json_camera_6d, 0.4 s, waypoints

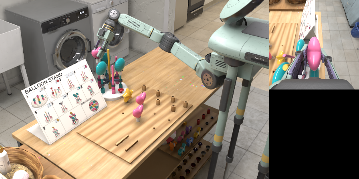R -218 -210 1827, -39 92 -1, -79 -33 52, 35. Base. Camera 1068, -1 -84 -54
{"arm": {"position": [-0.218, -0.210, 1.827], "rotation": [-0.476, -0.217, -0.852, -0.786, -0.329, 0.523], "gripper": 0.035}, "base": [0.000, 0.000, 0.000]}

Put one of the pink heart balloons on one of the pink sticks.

{"arm": {"position": [-0.218, -0.208, 1.828], "rotation": [-0.476, -0.215, -0.853, -0.786, -0.330, 0.522], "gripper": 0.054}, "base": [0.000, 0.000, 0.000]}
